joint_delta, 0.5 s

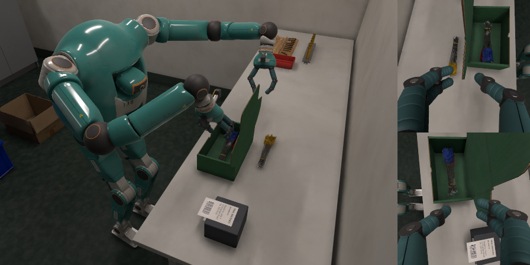R joints 82 43 -40 87 84 -90 51, 558 -62 247, 12 41 -91, 99 4 15, 43, tips 0 -30 145, 12 29 146, -12 29 146. L joints 69 66 -32 78 -80 85 -149, 582 284 233, 17 -49 -85, -98 -16 -10, 35, tips 0 27 146, 12 -25 147, -12 -25 147. Torso joints 457. Base. Camera 900 -790 894, -39 67 -63, 87 50 0

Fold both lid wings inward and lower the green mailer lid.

R499481532315543520330501t500500500i500500500m500500500 L500500500501500500500501t500500500i500500500m500500500 B500500500
